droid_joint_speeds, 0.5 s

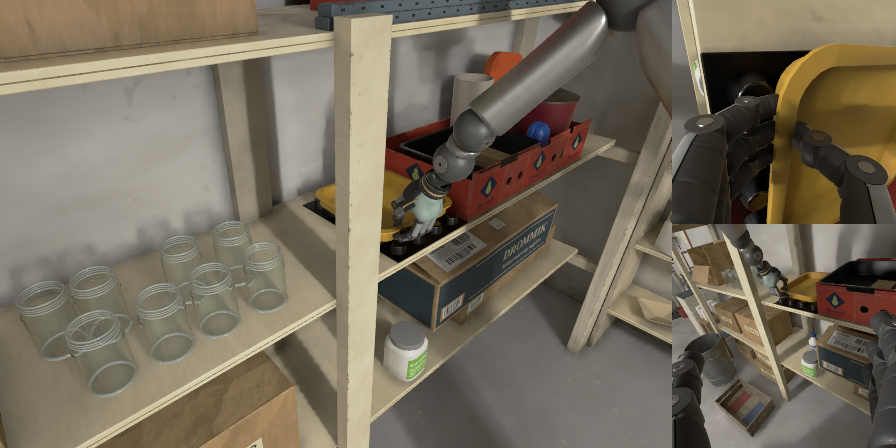R joints 45 45 -18 115 -65 31 165, 484 -59 1260, -1 99 -17, 99 -1 -13, 126, tips 0 -75 145, 23 74 147, 0 74 147, -23 74 147. L joints 138 16 129 112 23 -4 6, 456 640 1043, 36 34 -87, 63 60 50, 5, tips 0 12 145, 23 -9 147, 0 -10 147, -23 -10 146. Torso joints 785. Camera -403 717 1568, 85 8 -52, 8 -100 -1

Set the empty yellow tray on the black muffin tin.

[0.00, 0.00, 0.00, 0.00, 0.00, 0.00, 0.00, 0.00, 0.000, 0.000, 0.000, 0.000, 0.000, 0.000, 0.000, 0.000, 0.000, 0.000, 0.000, 0.000, 0.01, -0.01, -0.01, 0.05, 0.01, -0.03, -0.02, 1.00, 0.000, 0.000, 0.000, 0.000, 0.000, 0.000, 0.000, 0.000, 0.000, 0.000, 0.002, -0.001, 0.000]
